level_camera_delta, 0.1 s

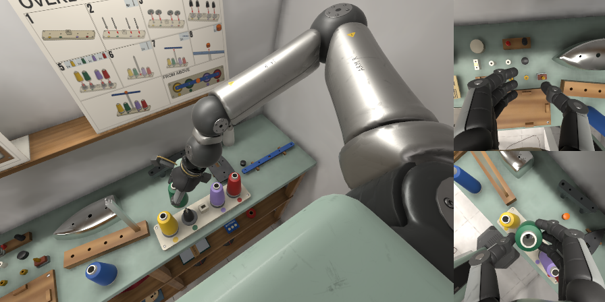R -146 541 290, -43 90 9, 10 -5 99, 41, tips 0 -31 145, 23 19 146, 0 28 146, -23 20 147. L -642 602 114, -12 95 27, 91 0 41, 39, tips 0 29 145, 23 -28 146, 0 -28 146, -23 -28 147. Base. Camera 753, 0 78 63, 100 0 0

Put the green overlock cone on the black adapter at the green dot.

R514507486499500499485t500510498i500495498m500495499r500494499 L500500500500500500501t500500500i500500500m500500500r500501500 B500500500
